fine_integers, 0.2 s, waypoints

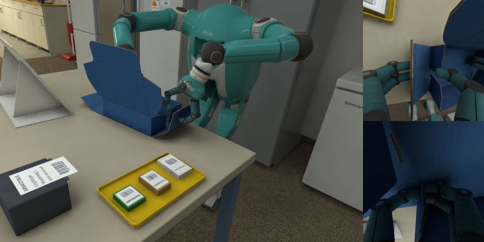R 642 -92 2, 23 0 -97, 9 100 2, 0, tips 0 -14 129, 12 6 128, -12 1 128. L 628 180 80, 27 -34 -90, 0 -94 35, 41, tips 0 29 129, 12 -29 131, -12 -29 131. Base. Camera 1242 632 443, -74 -51 -45, -59 80 7
64163,-9184,245,1386,29087,179,28,0,-1368,12857,1151,622,12760,-1151,118,12825,62836,18038,7968,27579,671,3788,4075,0,2910,12948,1151,-2876,13072,-1152,-2875,13112,0,0,0

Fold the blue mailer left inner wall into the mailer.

64118,-9106,-1717,1206,29172,117,0,0,-159,12363,1152,-207,12635,-1151,-231,12656,63182,15626,10437,26089,972,3917,3933,0,2852,12887,1151,-2714,12995,-1152,-2782,13079,-2,1,0
